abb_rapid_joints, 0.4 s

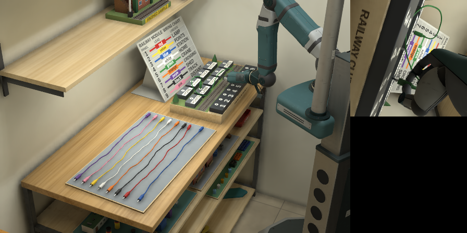R joints -10 51 135 -80 -72, 565 59 922, 81 -44 -39, 51 86 8, 1, tips 18 35 106, 19 56 108, 6 45 63. Torso joints 697. Base. Camera -1200 1541 2102, 71 -47 -52, -55 -84 0
MoveAbsJ [-9.7,50.9,134.9,-80.5,-72.1], vmax, fine, tool0;
g_MoveTo 0.7;
Set_thumb [17.6,34.6,106.3];
Set_index [18.8,56.0,108.1];
Set_middle [6.5,44.5,63.1];
Set_torso [697.2];
Set_base [0.0,0.0,0.0];

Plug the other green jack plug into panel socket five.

MoveAbsJ [-9.8,52.7,133.9,-81.3,-72.1], vmax, fine, tool0;
g_MoveTo 0.0;
Set_thumb [17.7,37.8,104.3];
Set_index [19.6,51.9,105.9];
Set_middle [6.5,44.5,65.3];
